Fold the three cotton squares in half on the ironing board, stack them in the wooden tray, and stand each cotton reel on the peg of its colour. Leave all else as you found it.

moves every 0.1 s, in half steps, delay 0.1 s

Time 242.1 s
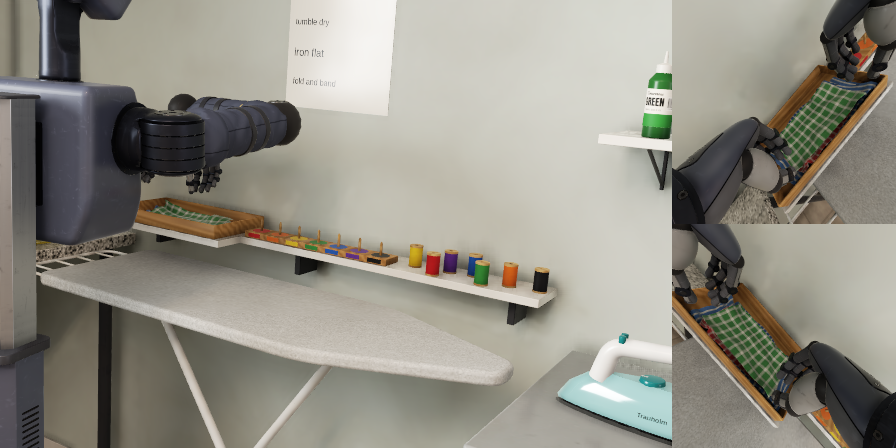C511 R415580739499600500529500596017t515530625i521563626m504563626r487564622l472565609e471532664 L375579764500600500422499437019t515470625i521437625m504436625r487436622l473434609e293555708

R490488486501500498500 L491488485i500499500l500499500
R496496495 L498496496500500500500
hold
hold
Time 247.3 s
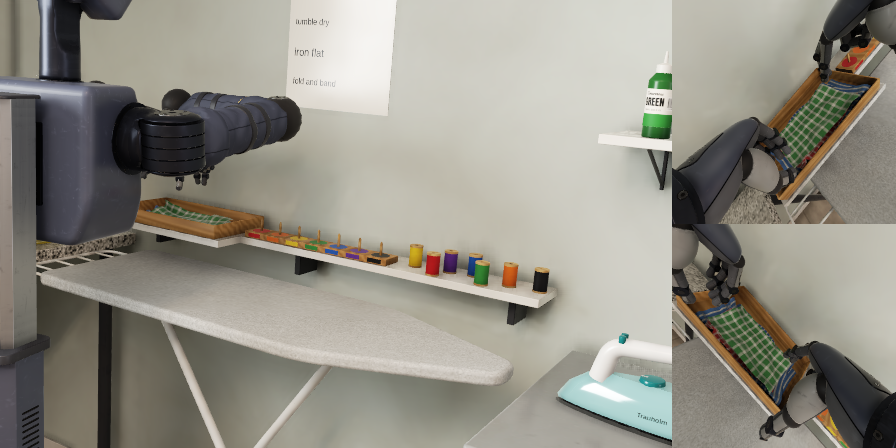C511 R413578737500600500529500596096t515488623i524606624m507606625r490540566l479539560e471530664 L374578763500600500423500437020t515471625i521436625m504436625r487436622l472433609e292555707

R538496489506508499500 L494504480500506500500
R545496486506510499500t500502501i500497501m500497500 L495504478500506500500t500502500i500498500m500498500r500498500l500498500
R550494485504510498500 L495506475501506498500
R553494484504510498500t500503501i500497501m500497501 L496508473501508498500t500502500i500498500m500498500r500498500l500498500
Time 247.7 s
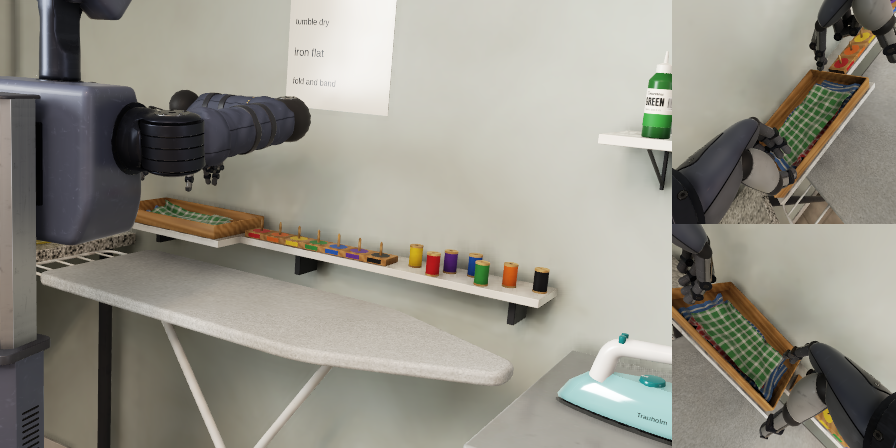C511 R421577735501600503534497594096t515490624i524604625m506604625r490540566l479539560e476530660 L373579759501600500420501440023t515472625i521435625m504434625r487434622l472432609e288555706

R555496481505512496500t500507502m500497501r500500499 L497512472501510498500
R559496479507514497500t500503500i500497500m500497500 L498512470501510498500t500502500i500498500m500498500r500498500l500497500
R565496478507514497500t500506502i500498501m500497500e539506466 L499514468501510498500e482500488
R566496476505514496500t501517502i500493501m500491500r500500497l500500498 L502516468501512498500t500503500i500497500m500498500r500498500l500497500e483500489
